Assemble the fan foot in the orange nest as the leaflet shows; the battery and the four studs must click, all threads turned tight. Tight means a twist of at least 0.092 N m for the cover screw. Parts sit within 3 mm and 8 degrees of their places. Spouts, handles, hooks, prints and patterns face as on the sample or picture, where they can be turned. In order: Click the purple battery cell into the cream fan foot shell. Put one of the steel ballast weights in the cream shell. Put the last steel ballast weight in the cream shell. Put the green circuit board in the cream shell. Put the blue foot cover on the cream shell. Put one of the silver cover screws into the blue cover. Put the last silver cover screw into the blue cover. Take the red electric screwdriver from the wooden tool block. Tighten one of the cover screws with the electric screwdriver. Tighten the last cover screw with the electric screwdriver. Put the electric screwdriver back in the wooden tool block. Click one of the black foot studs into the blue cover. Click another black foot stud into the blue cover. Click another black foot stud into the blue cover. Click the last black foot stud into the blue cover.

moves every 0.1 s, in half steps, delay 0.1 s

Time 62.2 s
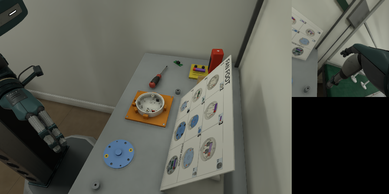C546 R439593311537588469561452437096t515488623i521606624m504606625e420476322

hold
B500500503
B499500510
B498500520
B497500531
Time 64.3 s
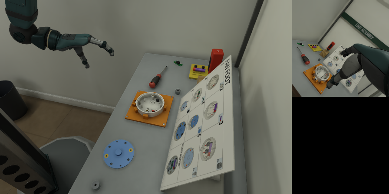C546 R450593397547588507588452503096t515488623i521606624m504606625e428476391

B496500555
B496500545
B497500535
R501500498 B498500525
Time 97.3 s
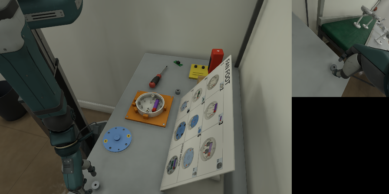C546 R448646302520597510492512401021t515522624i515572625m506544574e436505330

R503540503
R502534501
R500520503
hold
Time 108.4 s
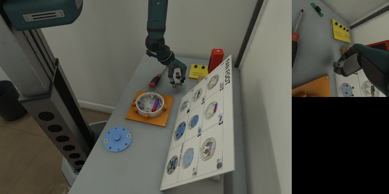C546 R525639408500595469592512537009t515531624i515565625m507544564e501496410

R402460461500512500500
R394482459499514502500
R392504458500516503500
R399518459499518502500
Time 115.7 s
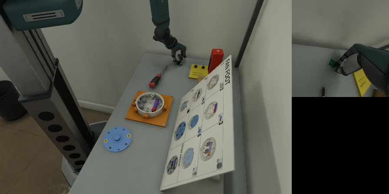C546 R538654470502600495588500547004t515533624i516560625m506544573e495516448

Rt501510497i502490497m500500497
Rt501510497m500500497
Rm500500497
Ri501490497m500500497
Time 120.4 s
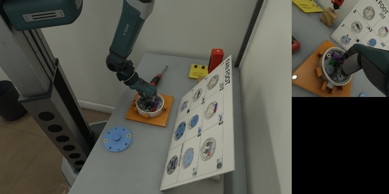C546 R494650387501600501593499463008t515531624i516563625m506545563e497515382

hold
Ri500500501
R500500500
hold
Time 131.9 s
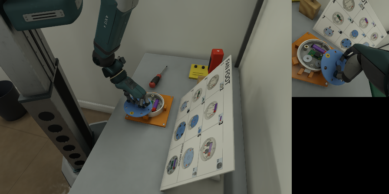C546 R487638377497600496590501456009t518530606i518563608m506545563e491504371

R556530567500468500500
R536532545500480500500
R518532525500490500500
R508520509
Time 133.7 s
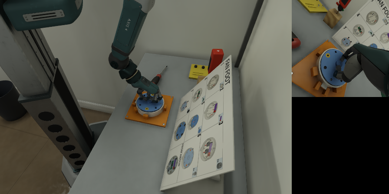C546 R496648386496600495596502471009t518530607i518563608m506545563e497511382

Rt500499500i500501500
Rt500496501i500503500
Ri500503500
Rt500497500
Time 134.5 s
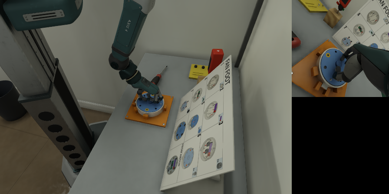C546 R496648386496600495596502471014t518526607i518567608m506544568e497512382

Rm500500504
Rm500500503
hold
R500498500t500504500i500496500
R500484500t500503499i500498499
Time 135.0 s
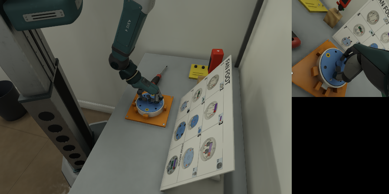C546 R496648386496600495596502471014t518527607i518567607m506543574e497512382

R503468505500498500500t500504500i500497500
R524462525498486499500t500502499i500498499
R546464548496474499500t500501500i500498501
R568472572493462499500t500500499i500498499
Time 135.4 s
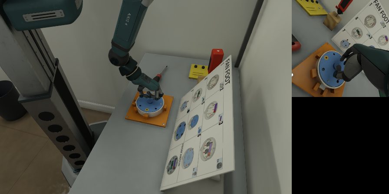C546 R497643388497600495597502475008t518530606i518564607m506543574e497506385

R579480586493458499500t500499500i500500501
R587488592493458499500t500502499i500497499m500500499
R590492589493460499500t500499501i500501501m500500501
R596498584491464498500t500500501i500500501
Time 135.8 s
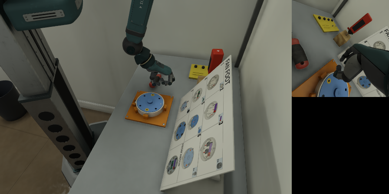C546 R513639403499599489600501502007t518531606i518563607m506543574e501499403

R601504578493468496500i500501501m500500501
R606512569493472496500
R607516562493474496500
R609520556493476496500
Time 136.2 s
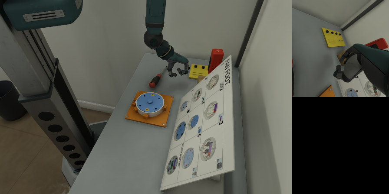C546 R536640420505598483596500528007t518531607i518563608m506543575e501500418

R609522553493480496500
R611524550494482495500
R609526543494484495500
R597526536494486495500
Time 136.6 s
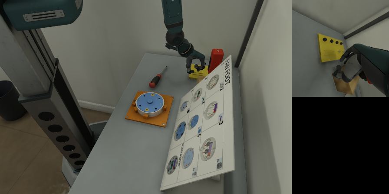C546 R559645430510597478591500542007t518531607i518563608m506543575e502511424

R582522529494488495500
R559516523495492496500
R538510513497494497500
R518504507
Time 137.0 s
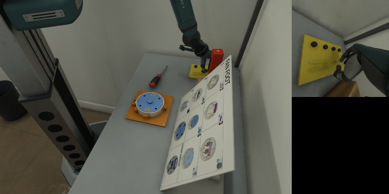C546 R574649435513596475588500548007t518531607i518563608m506543575e501520425

hold
R500500500
hold
hold
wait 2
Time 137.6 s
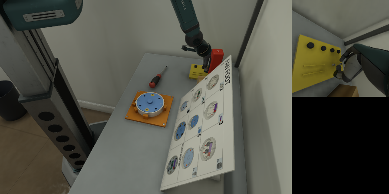C546 R576649436514596475587500549007t518531607i518563608m506543575e501522425

hold
R500514500
R500526500
R500528500
R500522500
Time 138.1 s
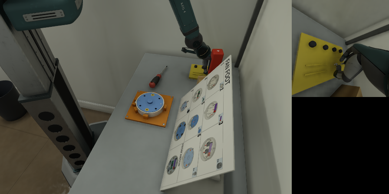C546 R576653436514596475587500549007t518531607i518563608m506543575e501525425

R500516500
R500512500
hold
hold
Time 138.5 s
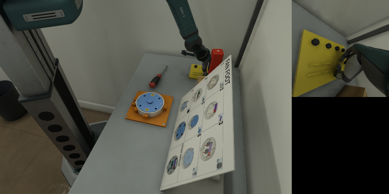C546 R576656436514596475587500549007t518531607i518563608m506543575e500529425

Rt500505500i501494500
hold
Ri500494500
Ri500494500
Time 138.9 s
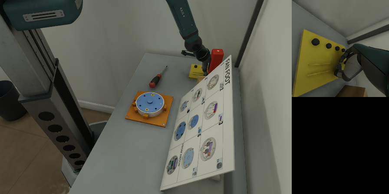C546 R576656436514596475587500549001t518535607i519558608m506543575e500529425

Rt500501500i500494500
Rt500498499i500498498m500500499
Rm500500498
Rm500500497
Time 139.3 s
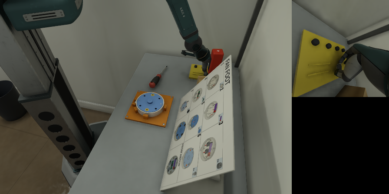C546 R576656436514596475587500549001t517533606i519555608m506543574e500529425

Rt500502499i500498500
Rm500500498
hold
hold
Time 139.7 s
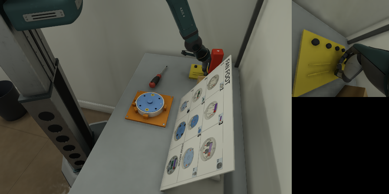C546 R576656436514596475587500549000t517534606i519555608m507543571e500529425

R498498499
R498494499m500500499
R500490500
R500486500
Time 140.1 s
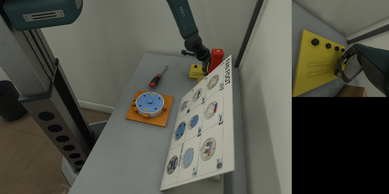C546 R576655436514596475587500549000t518535606i519555608m507543570e501528425

R493478499
R483470496
R456464490
R429462486502502501500
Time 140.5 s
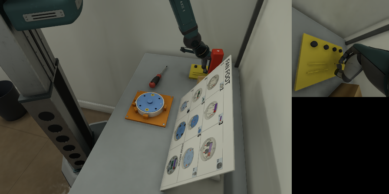C546 R572649435515596475587500549000t518535606i519555608m507543570e501519425

R403462482
R387466477
R380472469499502502500
R380478461499506502500
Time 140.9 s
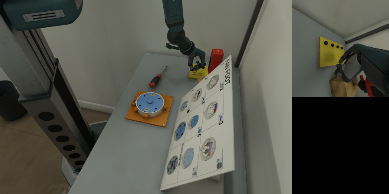C546 R554643432514596475588499548000t518535606i519555608m507543570e501507425

R383488450500508500500
R388496441500512500500
R393502432500516503500
R395508426500518503500
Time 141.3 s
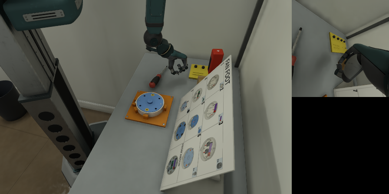C546 R527640420512596474591499541000t518535606i519555608m507543570e501500418

R399512422499520502500
R403514420500522500500
R416514426500524500500
R431514436500522500500
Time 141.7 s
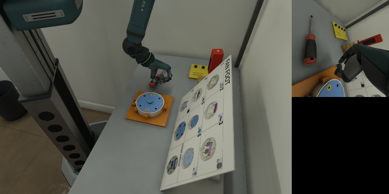C546 R508642404508596473597499526000t518535606i519555608m507543570e502506405

R450512451499516502500
R467508468499510502500
R483504483500506500500
R494500492
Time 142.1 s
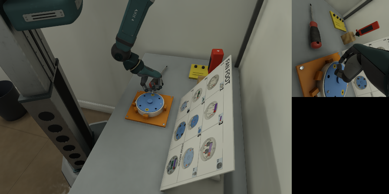C546 R500644398505596472598500518000t518535606i519555608m507543570e501510398

hold
hold
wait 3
R500500500497498497500
R500502500494494492500
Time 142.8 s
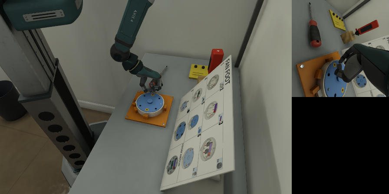C546 R500644397505596472598500517000t518535606i519555608m507543570e501511397

R499502502490490487500
R499502502487488481500
R500504503484488479500
R500504503484488479500
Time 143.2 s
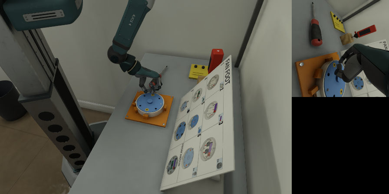C546 R500644397517592465597491524000t518535606i519555608m507543570e501518398

R499504502487490481500
R499502502489492485500
R499504502
R500506500498498496500
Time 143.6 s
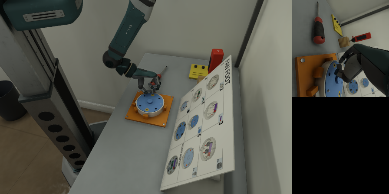C546 R501645397530586459593483532000t518535606i519555608m507543570e501525399

hold
R500502500
hold
hold
hold
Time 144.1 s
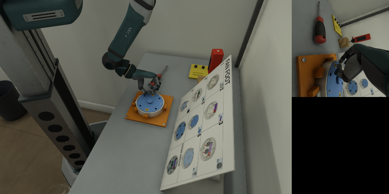C546 R500646397531586459593482532000t518535606i519555608m507543570e501526399

hold
R498502499
R498504499
R500504500
R500504500
R500504500
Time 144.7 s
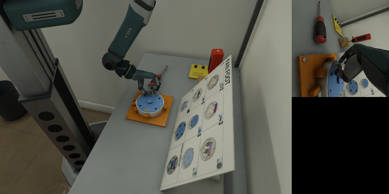C546 R500646397531586459593482532000t518535606i519555608m507543570e500527399

hold
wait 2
R497502500
R497504500
Ri500499500
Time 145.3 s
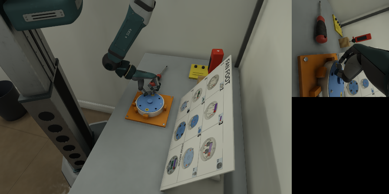C546 R500647397531586459593482532000t518535606i519555608m507543570e500527399

Rt500499500i500501500
Rt500496501i499504500
Rt500494502i499506500
Rt500497500i499508499m500500502
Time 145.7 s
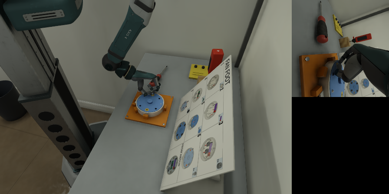C546 R500647397531586459593482532002t517533606i518556608m507543570e500528399

Ri499506500
Rm500500502
Ri500501500m500500502
Rm500500502
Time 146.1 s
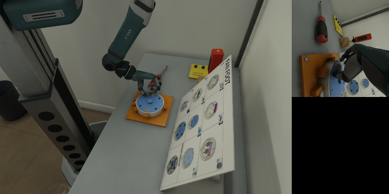C546 R500647397531586459593482532008t517531606i518563608m507543573e500528399

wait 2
R503484503
R509470508500496500500
R531464523500490503500
R555466540502486504500
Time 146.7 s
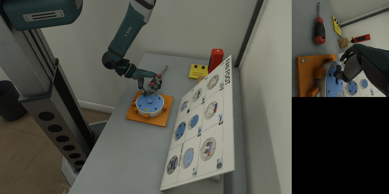C546 R501643398532586459592482534008t517531606i518563608m507543574e501522401

R578468559502482507500
R591472569504480508500
R598476573502480510500
R601480573502482510500
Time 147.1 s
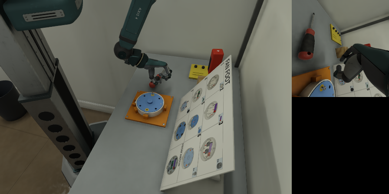C546 R515638409532588464589485544008t517531606i518563608m507543574e502510411

R605486568502486510500
R610492562504490508500
R615502553504492508500
R618508545501494508500
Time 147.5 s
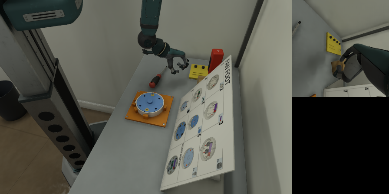C546 R540635424530590469584491553008t517531606i518563608m507543574e501501422

R619516535501498508500
R619520528502500510500
R619526523502502510500
R617530519502502507500
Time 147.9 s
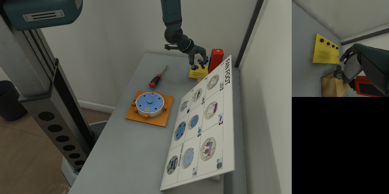C546 R564639430523592470584496554008t517531606i518563608m507543574e502508424

R602534514501502506500
R581536512501502506500
R550534508
R527530504
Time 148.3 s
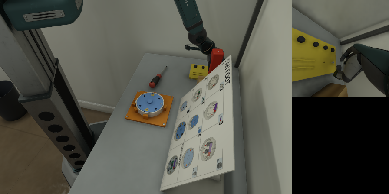C546 R584646433518594470585500553008t517531606i518563608m507543574e501524424

R509520502
R502508501
hold
hold
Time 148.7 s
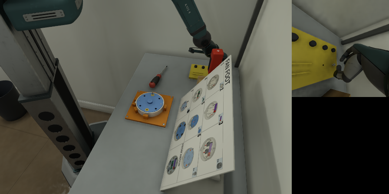C546 R586649434518594471585500553008t517531606i518563608m507543574e501528424

R500500500
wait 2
R501512498
R503524497
R501528496
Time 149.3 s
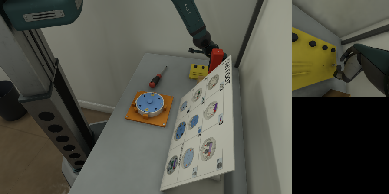C546 R586651433519594471585500553008t517531606i518563608m507543574e500531424

R500522497
R498516499
R500512500
hold
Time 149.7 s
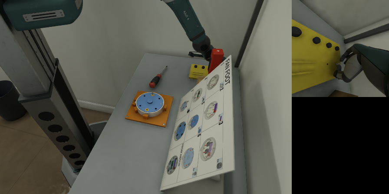C546 R586655433519594470585500553008t517531606i518563608m507543574e499536423

hold
hold
Rt500505500i500495500
hold
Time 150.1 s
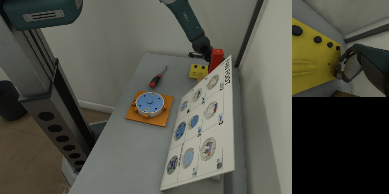C546 R586656433519594470585500553006t517531606i518562608m507543574e499536423

Ri501495500
Ri501495500
Ri501495500
Rt500497500i500497500
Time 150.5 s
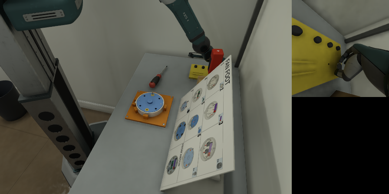C546 R586656433519594470585500553000t517535606i519557608m507543574e499536423

Rt501499500i500500499
Rm500500498
Rt500502499i500499499
Rm500500497
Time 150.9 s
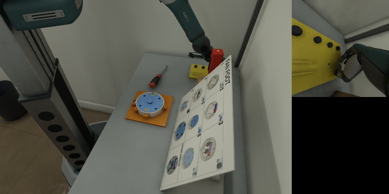C546 R586656433519594470585500553001t518534606i519556608m507543573e499536423

hold
Rt500501500
Ri500498500
R500498500
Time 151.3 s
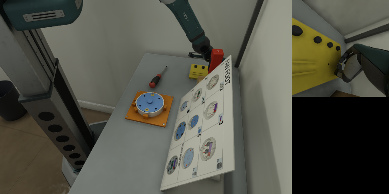C546 R586656433519594470585500553000t518535606i519556608m507543571e499536423

R500496500
R500494500
R500490500
R496482499
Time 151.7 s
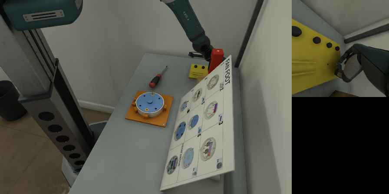C546 R586654433519594470585500553000t518534606i519555608m507543570e499535423

R488474498
R467468496
R437466492
R409466487
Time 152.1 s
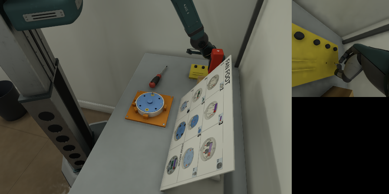C546 R579648432519594470585500553000t518534606i519555608m507543570e501522424

R389470484
R377474482500502503500
R374476479
R376478471500504503500t500502499i500499499
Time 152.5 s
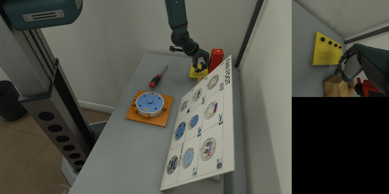C546 R559643429519594471585500553000t518535606i519554608m507543570e502509424

R378482459500506500500t500501500
R402490458500506500500t500505500i501497500m499500504
R448498475t500504501i500497501
R488500490t500504501
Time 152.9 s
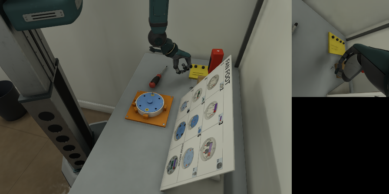C546 R537640423518594470587499550000t518538606i519552607m506543572e501501421

Rt500504500i500499500
R500500500500500500500t500501499i500498499
Ri501497498m500501499
Rt500501499m500500498
